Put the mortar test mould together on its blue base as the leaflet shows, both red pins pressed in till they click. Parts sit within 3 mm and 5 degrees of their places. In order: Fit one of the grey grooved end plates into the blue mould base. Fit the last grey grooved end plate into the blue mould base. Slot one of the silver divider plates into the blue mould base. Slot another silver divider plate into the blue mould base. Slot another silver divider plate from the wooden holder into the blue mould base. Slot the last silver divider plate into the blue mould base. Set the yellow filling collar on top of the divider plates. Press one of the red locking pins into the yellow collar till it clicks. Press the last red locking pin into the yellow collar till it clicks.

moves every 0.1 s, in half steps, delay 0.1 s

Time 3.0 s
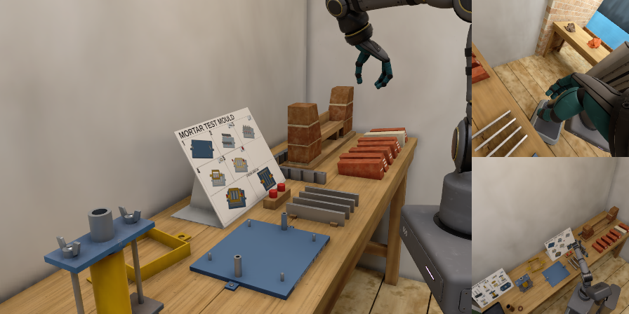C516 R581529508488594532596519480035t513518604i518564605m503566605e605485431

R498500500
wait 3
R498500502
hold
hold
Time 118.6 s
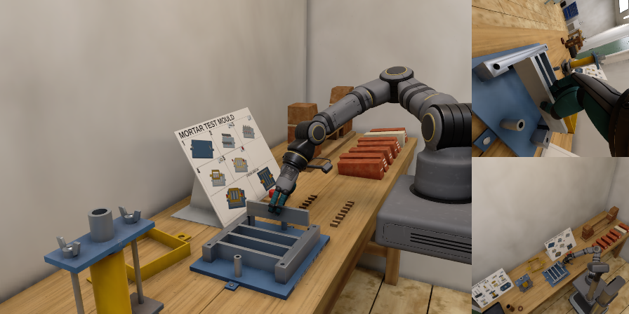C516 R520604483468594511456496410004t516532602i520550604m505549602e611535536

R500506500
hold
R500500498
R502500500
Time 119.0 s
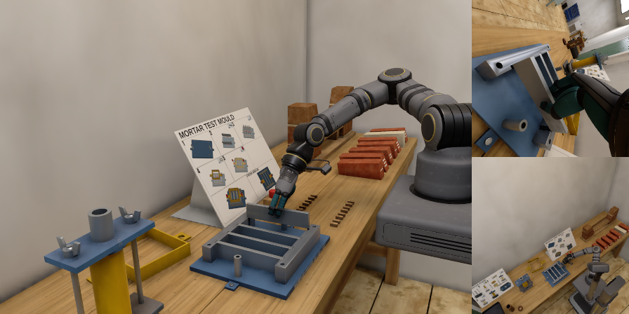C516 R520605483469595511457496410004t516532602i520550604m505549602e610536536

R502500502
R501500504
R499498504
R500500502
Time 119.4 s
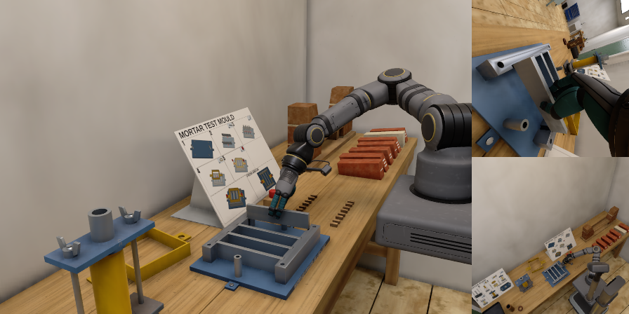C516 R520606483469595511457496410004t516532602i520550604m505549602e609536536

R498500500
R498500500
R498498498
R498498498
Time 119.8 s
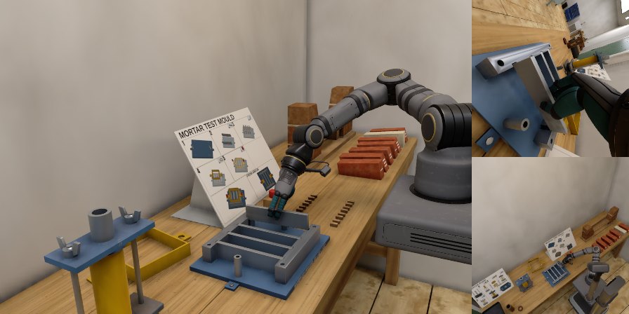C516 R520607483469595511457496410004t516532602i520550604m505549602e609537536

R500500500
R502500502
R503500505
hold
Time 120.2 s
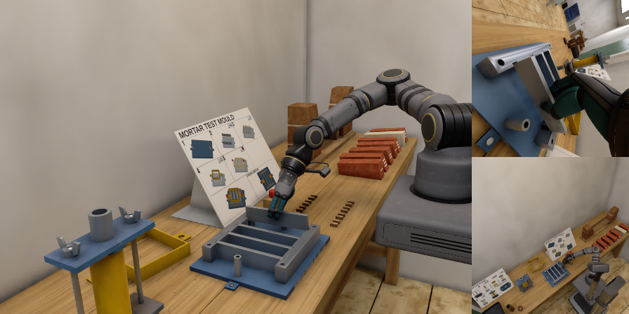C516 R519607483469595511457496410004t516532602i520550604m505549602e609537536

R502498502
R502500500
R502500498
hold
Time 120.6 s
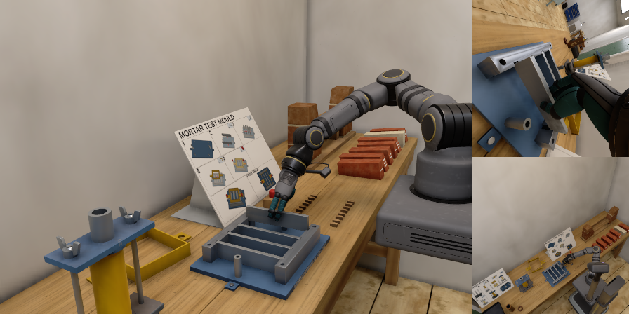C516 R520608484469595511457496410004t516533602i520550604m505549602e609537536

R500498498
hold
hold
hold
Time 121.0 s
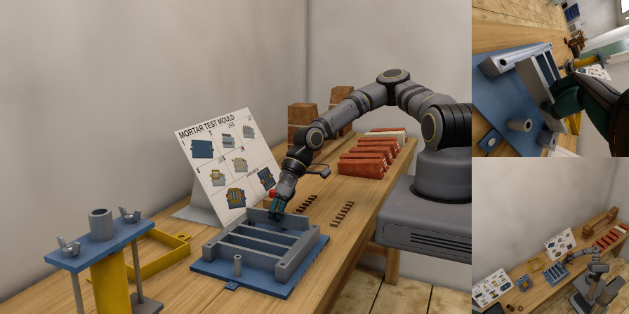C516 R520608483469595511457496410004t516532602i520550604m505549602e609537536

hold
hold
R502494500
hold
hold
R502496500
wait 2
R502506500502500502500
R502516500505498505500
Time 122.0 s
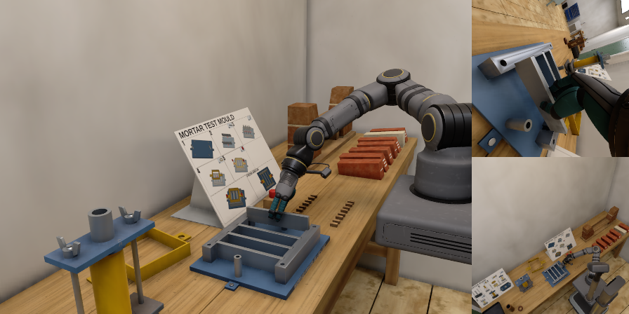C516 R520608483469595511457496410004t516532602i520550604m505549602e609537536

R502526498
R502528500
R502530500
R502526500
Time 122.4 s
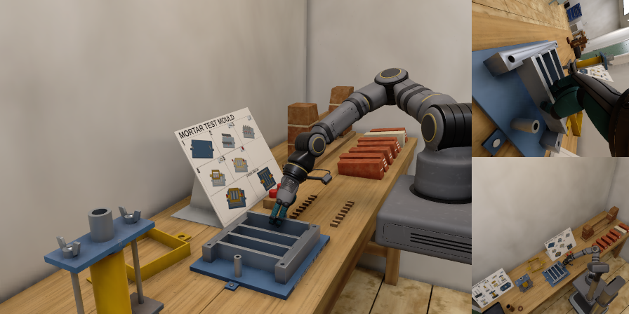C516 R520612483467594513458497409004t516532602i520550604m505549602e607536536

R500516500
R502506500
R502500500
hold
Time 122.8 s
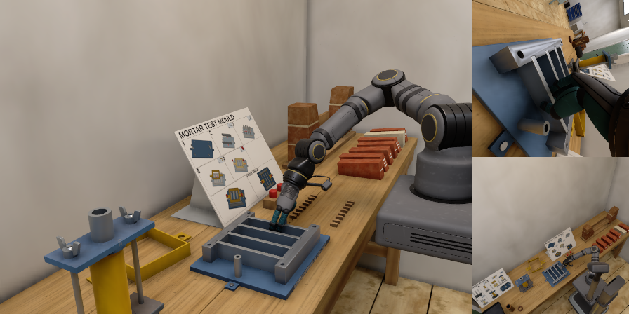C516 R520616483467594513458497410004t516533602i520550604m505549602e606537536

hold
R500502500t500509496i499495498m500496498
Rt501500500i500500501m500499500
Rt500499500i500501500m500501500
R500498502t500499500i500502500m500502500
R500480502t500499500i500502500m500503500e510500502
R500460502t500498500i501503500m500503500e516494501
R500440500t500497500i501503500m500503500e522486501
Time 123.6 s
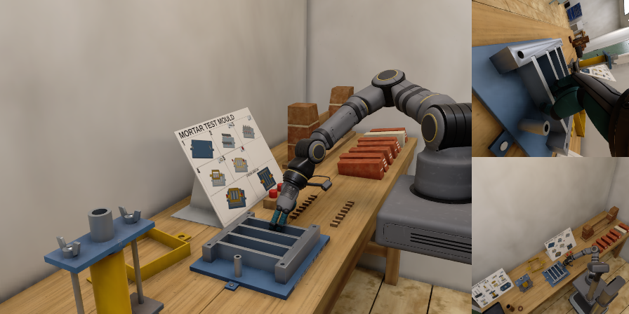C516 R520615483467594513457497410009t516530602i520552604m505551602e606537536

R500428500t500496500i500502500m500501500e525482499
R500414502496500501500t498494502i498502501m499502502
R500410502490498500500t498494502i498502501m499503502
R500432502485498501500t498495502i498503501m499504502
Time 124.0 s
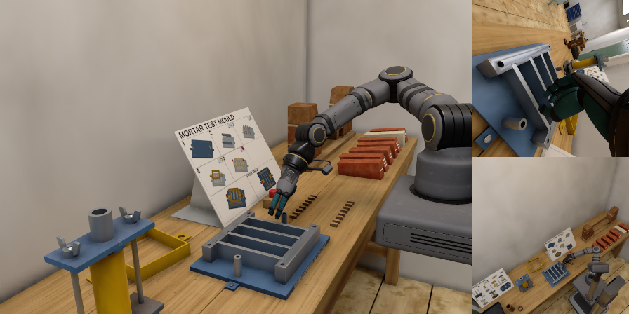C516 R520603483467594512457497410016t516526603i520555604m505554603e611535536

R500462502485498501500
R500486502489498502500t499498500
hold
Rt499499500
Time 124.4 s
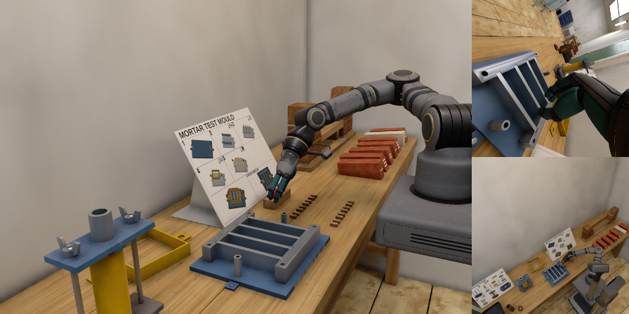C516 R520594483466594504459489410024t514521605i518558605m504558605e615538537

hold
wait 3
R500502502
hold
hold
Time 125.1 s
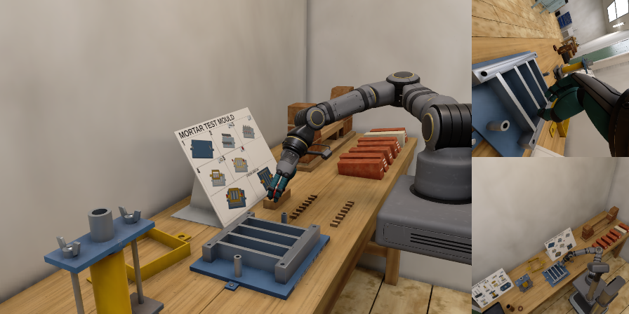C516 R520594483466594504459489410025t513520605i518558605m504558605e615539537

hold
hold
B499505500
B497513500
B495522500
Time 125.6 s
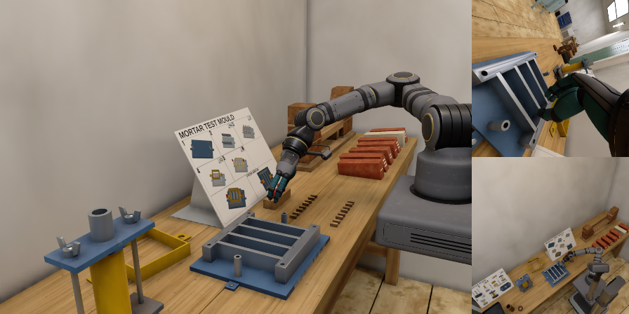C516 R520594483466594503459488410025t513520605i518558605m504558605e615539537

B494531500
B492540500
B490547501
B489553501
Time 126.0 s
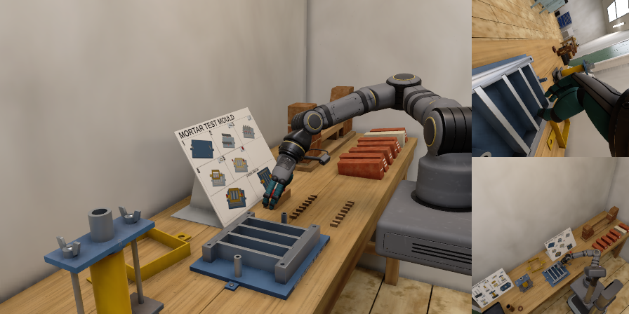C516 R516594471466594503459488410025t513520605i518558605m504558605e611539524

B488559500
B487563500
B486566501
B485568501
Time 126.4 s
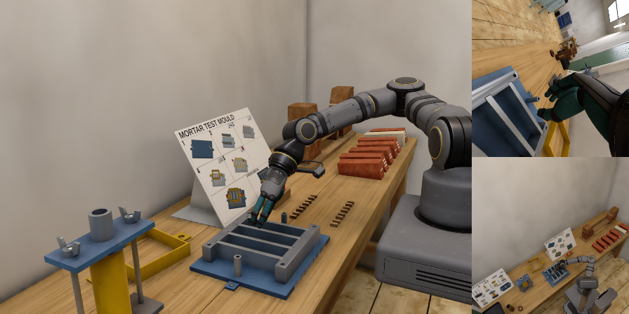C516 R507594446466594503459489409025t513520605i518558605m504558605e602539500

B485569500
B486568500
B487565501
B487561501
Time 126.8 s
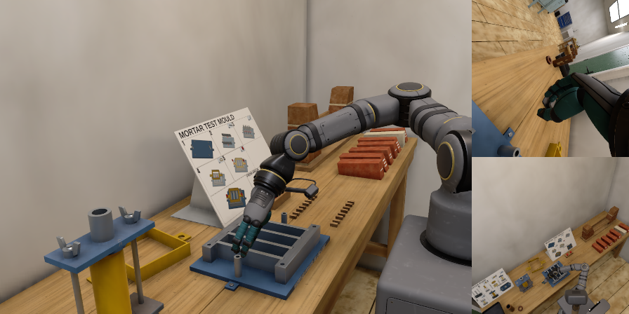C516 R498594417466594504459489409025t513520605i518558605m504558605e593539472

B488557500
B489551500
B491544501
B492537501
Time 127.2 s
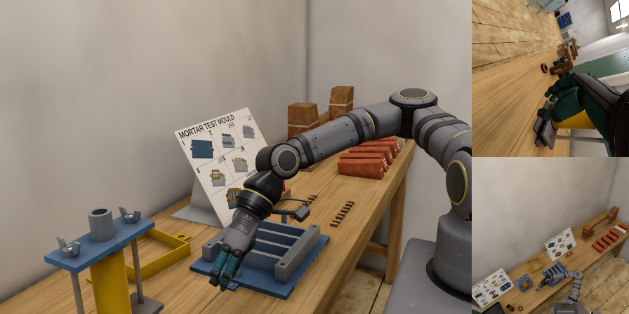C516 R490594393466594504459489409025t513520605i518558605m504558605e584539448

B494528500
B496519500
B498510500
hold
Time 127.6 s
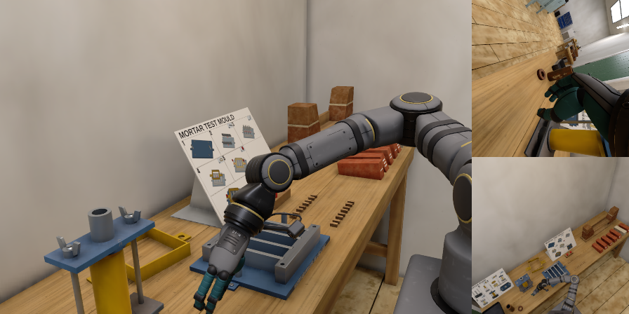C516 R486594380466594504459489409025t513520605i518558605m504558605e580539435

hold
hold
hold
R500496500
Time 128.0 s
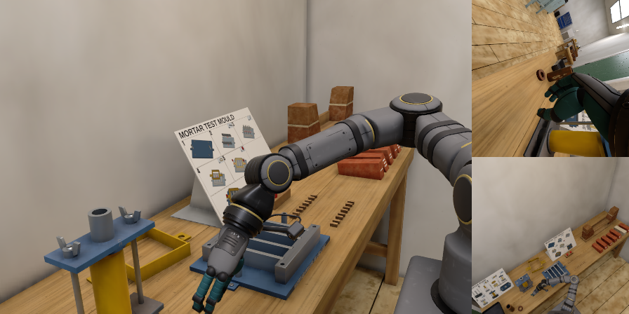C516 R485594380466594503459489409025t513520605i518558605m504558605e580539434

R503484505498508500500
R508472510496516501500
R510468519494526501500
R511472525491534502500
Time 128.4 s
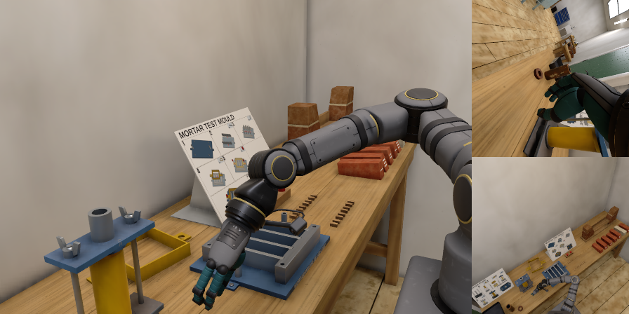C516 R486591381466594504454487412025t513520605i518558605m504558605e582537434

R507478534489540502500
R503486542489544502500
R498490547489544502500
R494492550489544502500
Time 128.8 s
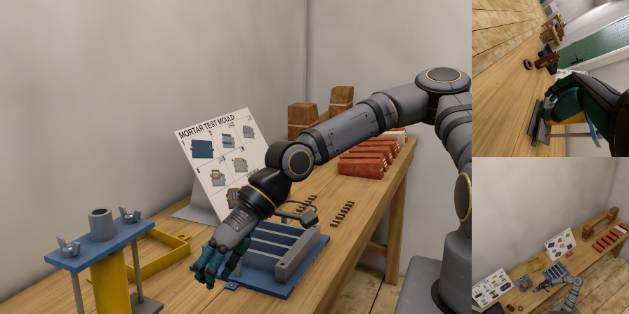C516 R487588387466594507434482427025t513520605i518558605m504558605e589528431

R489494553488542499500
R486496556488542499500
R481498559488542498500
R479498561488544498500
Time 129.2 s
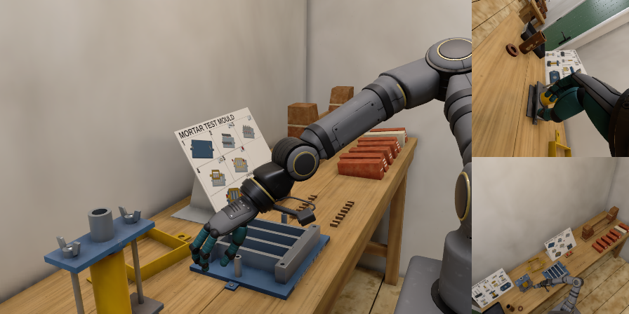C516 R486587397469595508417477449025t513520605i518558605m504558605e590516424

R476500562486544497500
R472500564488544498500
R469500567488542498500
R467500571490544498500
